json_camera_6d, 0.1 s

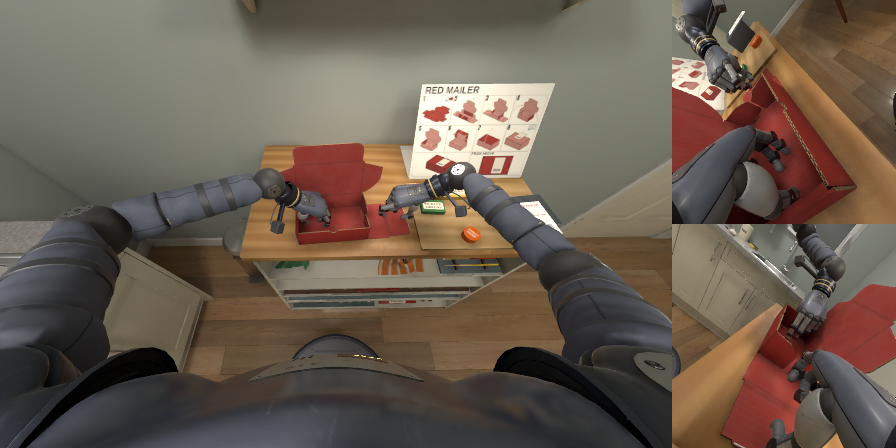R 179 -20 715, -27 54 80, -96 -10 -25, 32, tips 16 14 108, 16 80 109, 6 43 74, -10 40 66, -21 39 60. L -72 -6 710, -10 40 91, -99 3 -12, 35, tips 15 -26 125, 25 -86 127, 7 -67 125, -10 -41 65, -22 -39 60. Base. Head 0 57. Camera 1496, 0 -54 -84
{"right": {"position": [0.179, -0.020, 0.715], "rotation": [0.057, 0.837, -0.544, -0.962, -0.099, -0.253], "gripper": 0.032, "thumb": [0.016, 0.014, 0.108], "index": [0.016, 0.080, 0.109], "middle": [0.006, 0.043, 0.074], "ring": [-0.010, 0.040, 0.066], "little": [-0.021, 0.039, 0.060]}, "left": {"position": [-0.072, -0.006, 0.710], "rotation": [0.072, 0.918, -0.389, -0.992, 0.026, -0.122], "gripper": 0.035, "thumb": [0.015, -0.026, 0.125], "index": [0.025, -0.086, 0.127], "middle": [0.007, -0.067, 0.125], "ring": [-0.010, -0.041, 0.065], "little": [-0.022, -0.039, 0.060]}, "base": [0.000, 0.000, 0.000], "head": [-0.002, 0.998]}

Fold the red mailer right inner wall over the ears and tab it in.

{"right": {"position": [0.179, -0.021, 0.718], "rotation": [0.057, 0.837, -0.545, -0.963, -0.098, -0.252], "gripper": 0.032, "thumb": [0.016, 0.014, 0.108], "index": [0.015, 0.079, 0.109], "middle": [0.006, 0.043, 0.074], "ring": [-0.010, 0.040, 0.065], "little": [-0.021, 0.039, 0.060]}, "left": {"position": [-0.080, 0.001, 0.721], "rotation": [0.068, 0.917, -0.393, -0.988, 0.009, -0.151], "gripper": 0.032, "thumb": [0.015, -0.026, 0.125], "index": [0.025, -0.077, 0.127], "middle": [0.007, -0.067, 0.125], "ring": [-0.010, -0.041, 0.065], "little": [-0.021, -0.039, 0.060]}, "base": [0.000, 0.000, 0.000], "head": [-0.002, 0.997]}
